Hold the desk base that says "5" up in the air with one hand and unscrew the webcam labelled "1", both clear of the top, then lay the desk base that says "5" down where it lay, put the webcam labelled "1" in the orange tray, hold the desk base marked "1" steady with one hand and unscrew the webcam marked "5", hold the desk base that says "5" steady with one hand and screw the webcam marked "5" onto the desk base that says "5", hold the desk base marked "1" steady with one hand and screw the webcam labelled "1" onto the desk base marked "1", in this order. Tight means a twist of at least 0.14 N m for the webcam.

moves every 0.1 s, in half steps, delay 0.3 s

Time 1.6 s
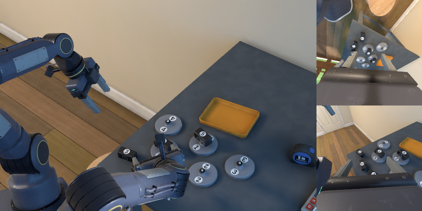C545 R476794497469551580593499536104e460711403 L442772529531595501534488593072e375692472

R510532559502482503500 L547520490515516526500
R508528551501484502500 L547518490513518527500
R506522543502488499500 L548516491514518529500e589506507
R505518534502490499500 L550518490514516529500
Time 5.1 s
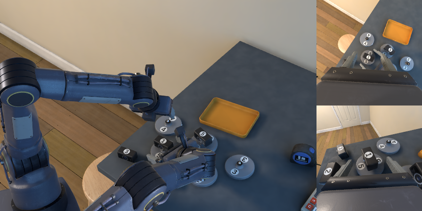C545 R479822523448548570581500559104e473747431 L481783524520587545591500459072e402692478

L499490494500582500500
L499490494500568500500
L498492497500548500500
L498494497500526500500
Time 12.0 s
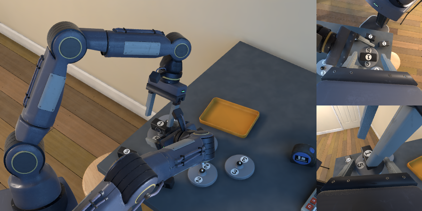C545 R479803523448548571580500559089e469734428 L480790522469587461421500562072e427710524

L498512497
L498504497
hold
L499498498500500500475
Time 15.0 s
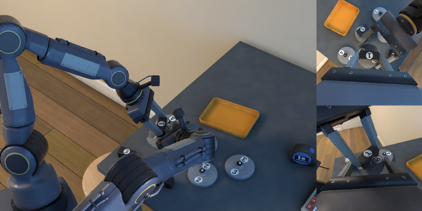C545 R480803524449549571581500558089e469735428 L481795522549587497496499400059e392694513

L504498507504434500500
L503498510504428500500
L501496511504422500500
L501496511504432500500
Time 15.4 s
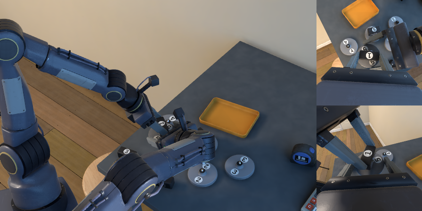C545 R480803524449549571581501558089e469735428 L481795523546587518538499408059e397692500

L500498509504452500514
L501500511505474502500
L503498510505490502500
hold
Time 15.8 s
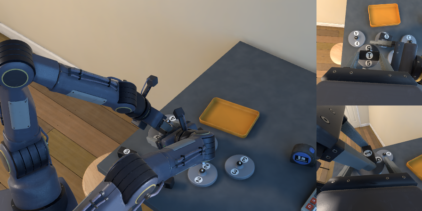C545 R480803524449548571581501558089e469735428 L481794523531587537579498438059e407693479

hold
L498498501
hold
hold
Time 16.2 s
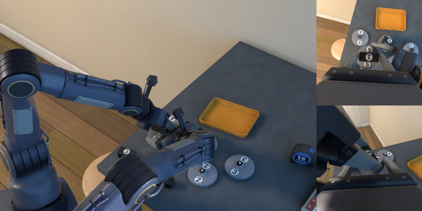C545 R479803523448548571581500559089e469734428 L482795524528587540583499445073e409694476

hold
L499496498500536500500
L501494497500574500500
L498496497500586500500
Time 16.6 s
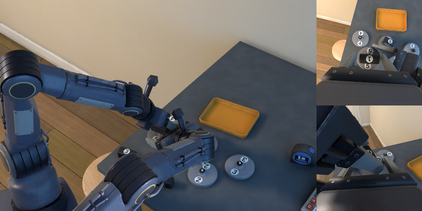C545 R479803523448548571580500559089e469734428 L481795524528587541583500445073e409694476

L499496494500584500500
L502494495500572500500
L500492496500562500500
L497492495500558500500
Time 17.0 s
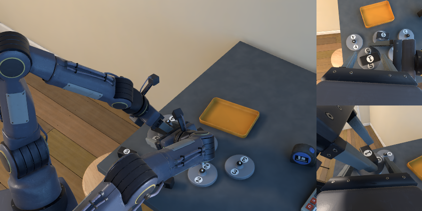C545 R479803523448548571581500559089e469734428 L482794524544587522546500411073e396692502

L497494495500558500500
L500496496500560500500
L499498494500562500500
L497498495500570500500
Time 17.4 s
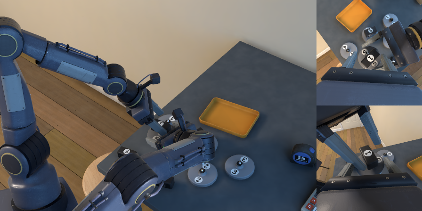C545 R479803523448548571581500559089e469734428 L482793523550587500501500400073e391694514

L496498493502580499500
L496498493501586497500
L497498495499590498500
L495500496500588500500e572524517
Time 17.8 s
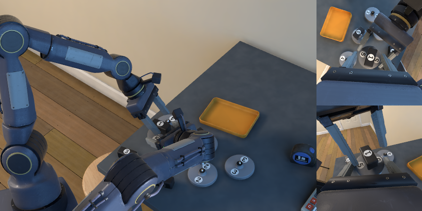C545 R479803523448548571581500559089e469734428 L482793523543587477453500412073e397696517

L495502496500590500500
L494502494500588500500
L492504498500588500500
L492504498500588500500
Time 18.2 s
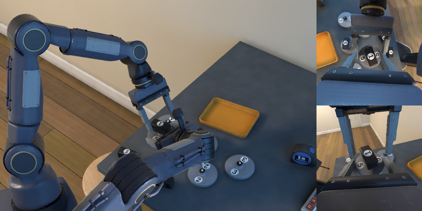C545 R479803523448548571581500559089e469734428 L481793522520587455409500459073e410701521

L495504498500586500500
L496504497500574500500
L496502497500554500474
L496500497500530500500
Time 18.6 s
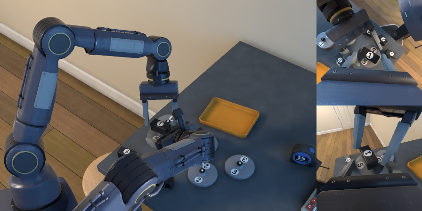C545 R479803523448548571581500559089e469734428 L480794522488587451403500524073e424709524

hold
hold
hold
hold
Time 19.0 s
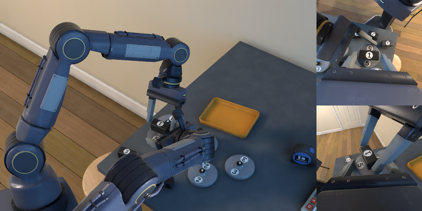C545 R479803523448548571580500559089e469734428 L480795522472586458417500555073e428711524

hold
hold
L498498497502464499500
L498498497502428499500e461474496
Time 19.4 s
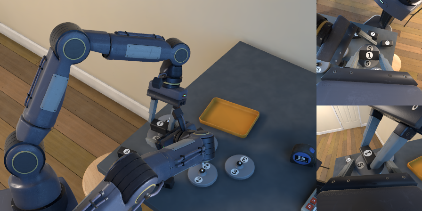C545 R479803523448548570580500559089e469734428 L480795522472586458417500555059e428711524

L496496497500414500500
L498496497500412500500
L501498497502410499500
L499498498502414499500
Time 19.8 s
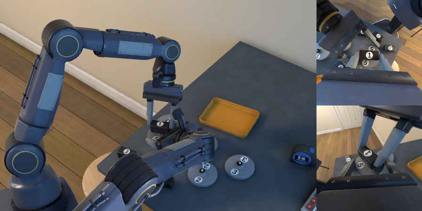C545 R479803523448548571580499560089e469734428 L480795522492586450401500516059e421707524

L499498498502414499500
L499498498502414499500
L499498498502414499500
L499498498502412499500
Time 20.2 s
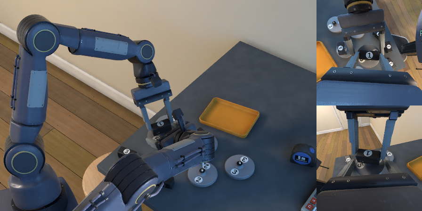C545 R479803523448548571580499560089e469734427 L480795522524587456413500451059e406700521

L499498498500422500500
L500498500500428500500
L498498501502434499500
L499498498502442499500
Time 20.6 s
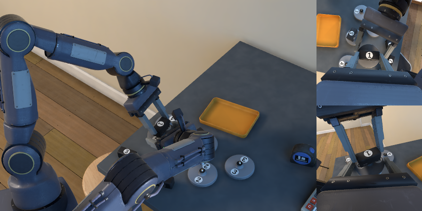C545 R479803523448548571580499560089e469734428 L480794522545587479458500409059e394696516

L499498498499446498500
L499500498499448498500
L499500498500446500500e519490457
L497498499500444500500
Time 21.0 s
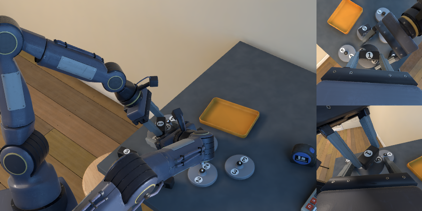C545 R479803523448548571580499559089e469734428 L480794522549587501502500400059e391694513

L497498499502442499500
L497498499502430499500
L498498501502420499500e563500371
L499498498502428499500
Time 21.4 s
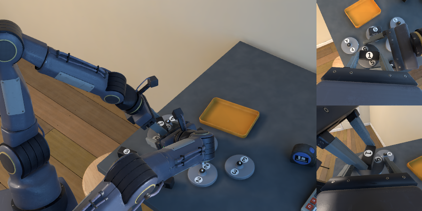C545 R479803523448548570580500559089e469734428 L481794522545587521542500409059e395692502

L497498499502446499514
L498498501500470500500
L498498501500490500500
L497500499
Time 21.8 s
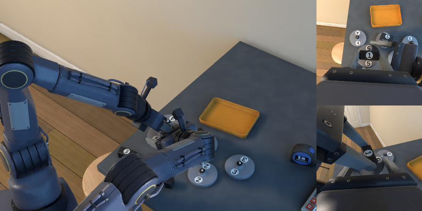C545 R479803523448548571580500559089e469734428 L481794522529587540581500441059e406693479

L496500497502504499500
L499496498500534500500
L501494497500568500500
L501496497498582501500
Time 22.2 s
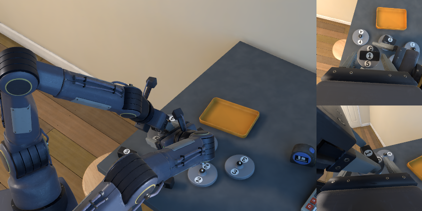C545 R479803523448548571580500559089e469734428 L480794522528586542583500444073e407693478

L502496495498582501500
L500492496499574498500
L498492497501564497500
L499494494502558499500
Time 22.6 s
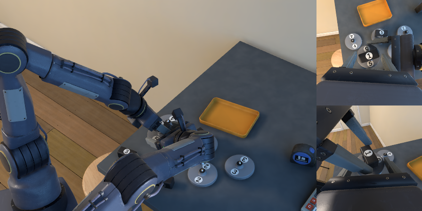C545 R479803523448548571581500559089e469734428 L481794522545587520542500409073e396692502

L499494494501556502500
L498496497500558500500
L498498497500560500500e510510526
L499498494500566500500
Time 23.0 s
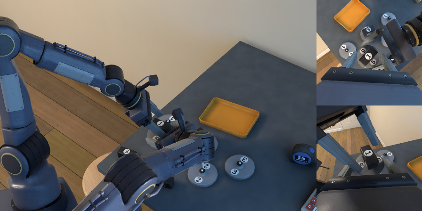C545 R479803523448548571581500559089e469734428 L481793522550587499498500400073e390694513

L498498497500574500500e530514529
L497498495499584498500
L496500497499588498500
L495500496500588500500
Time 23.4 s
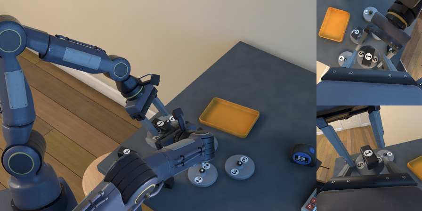C545 R479803523448548571581500559089e469734428 L481793521543587476451500413073e394696518

L495500496500590500500
L494502497500588500500
L495504498500586500500
L495504498500588500500
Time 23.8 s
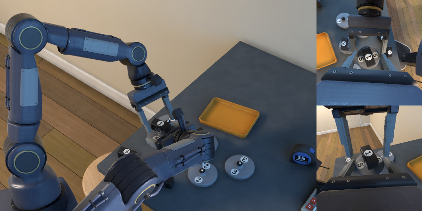C545 R479803523448548571581500559089e469734428 L481793521519587454408500461073e406702525

L495504498500588500500
L495504498500578500500
L496504497500562500500
L496502497502540499474
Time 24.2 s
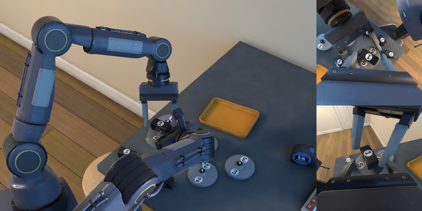C545 R479803523448548571581500559089e469734428 L480794521487586452403500526073e419709529

L497500499502518499500
L497498499
hold
hold
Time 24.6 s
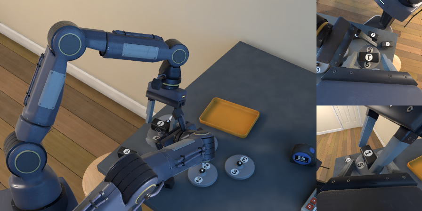C545 R479803523448548571580500559089e469734428 L480795521472587459417500556073e425713529

hold
hold
hold
hold
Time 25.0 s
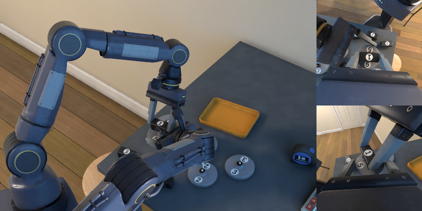C545 R479803523448548570580500559089e469734428 L480795521472587459417500556059e425713529

hold
L500498496500462500500
L501498497500426500500
L501498497500412500500
L503498496501414502500
L503498496501410502500
L502498499502412499500
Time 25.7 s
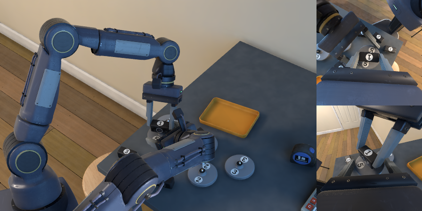C545 R479803523448548571580500559089e469734428 L480795521492586450401500516059e418708529

L502498499502412499500
L502498499502412499500
L503498501500412500500
L501498502500414500500
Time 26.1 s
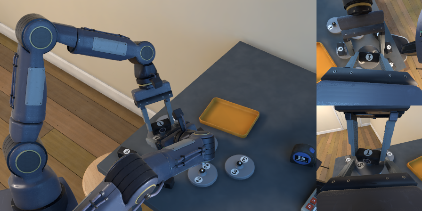C545 R479803523448548571580499560089e469735428 L481795521524587456412500452059e404701525

L501498502502420499500
L499498503502426499500
L499498503500434500500e489488472
L499498503500440500500
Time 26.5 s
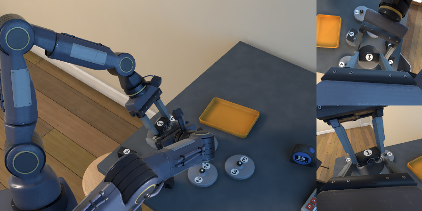C545 R479803523448548571580499560089e469735428 L481795522545587480459500409059e393697519

L500498500502446499500
L498500501500446500500e510490469
L498500501500446500500
L498500501500444500500
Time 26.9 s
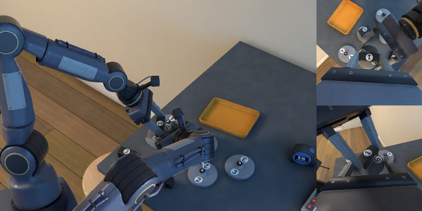C545 R479803523448548571580500560089e469735428 L481794522549587502503500400059e391694514

L497498502500440500500
L497498502502428499500
L497498502502420499500e559496389
L497498502502430499500
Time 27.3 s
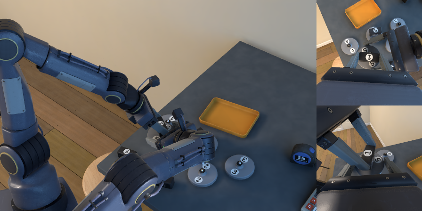C545 R479803523448548570580500559089e469735428 L481794523545587521543500410059e396692504

L497498502502450499515
L497500502500472500500
L497500499500490500500
hold
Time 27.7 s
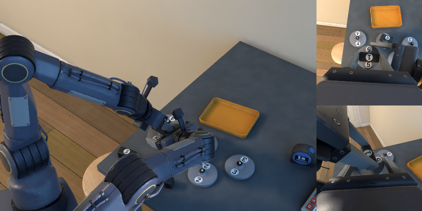C545 R479803523448548571581500559089e469734428 L481794523530587540581500441059e406692485

L497498499
hold
L499498498500506500500
L499498498500536500500
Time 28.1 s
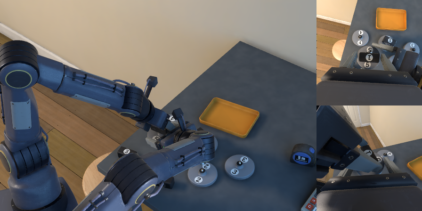C545 R479803523448548571580500559089e469734428 L481794523528587542583500445074e407693483

L500496496500570500500
L500494496500580500500
L500494496500576500500
L499494494500570500500
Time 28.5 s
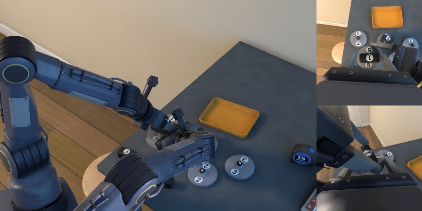C545 R479803523448548571581500559089e469734428 L481794523537587533566500425074e401692493

L499492494500562500500
L500492496500558500500
L498494497500556500500
L497496495500558500500e500510528
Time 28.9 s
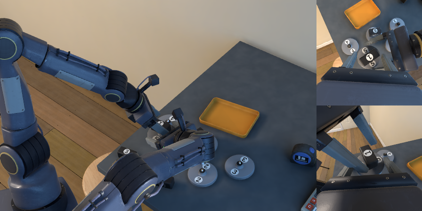C545 R479803523448548571581500559089e469734428 L482793523549587510519500402074e391693511

L499498494500558500500
L497498495500566500500e517512527
L498498492500578500500
L495498496500586500500
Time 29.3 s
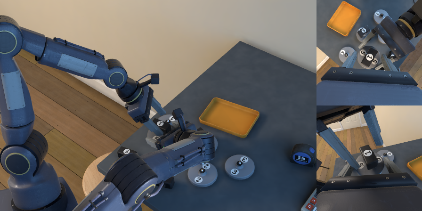C545 R479803523448548571581500559089e469734428 L481793522548587489478500402074e391695516

L497498495499588498500
L495500496499590498500
L494502497500590500500
L494504497500588500500
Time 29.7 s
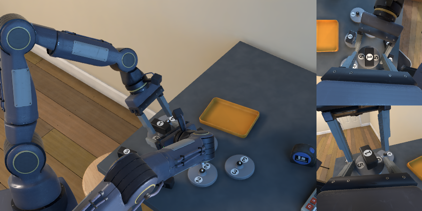C545 R479803523448548571581500559089e469734428 L481792521533587463426500433074e399699522

L494504497500586500500
L494504497500586500500
L494504497500586500500
L495504498500582500500
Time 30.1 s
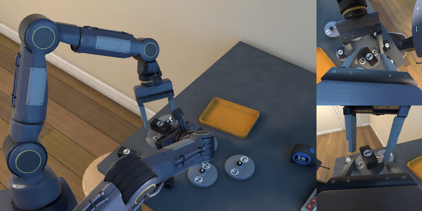C545 R479803523448548571581500559089e469734428 L480793521503586450400500494074e413706528

L496502497502562499500
L496500497502540499473
L496498497500518500500
hold
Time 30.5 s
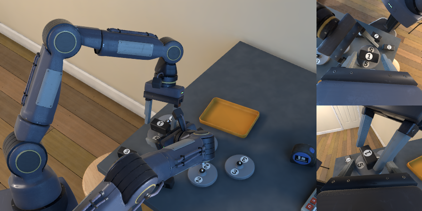C545 R479803523448548571581500559089e469734428 L480794521476587456413500549074e424712530

hold
hold
hold
hold
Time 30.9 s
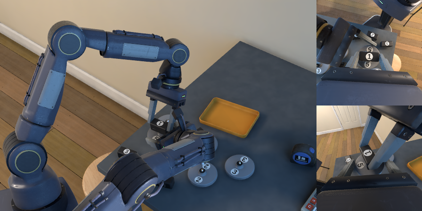C545 R479803523448548570580500559089e469734428 L480794521472587458417500556059e425713530

hold
L500500496500462500500
L500500496500426500500
L501498497500412500500
L503498496502412499500
L503498496503414501500
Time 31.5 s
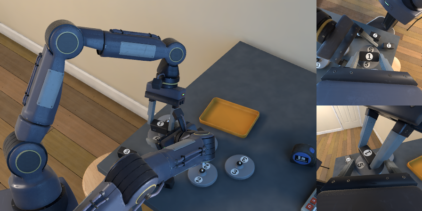C545 R479803523448548570580500560089e469734428 L480794521484586452405500532059e420710530

L503498498500414500500
L502498499500412500500
L500498500502414499500
L503498501502412499500
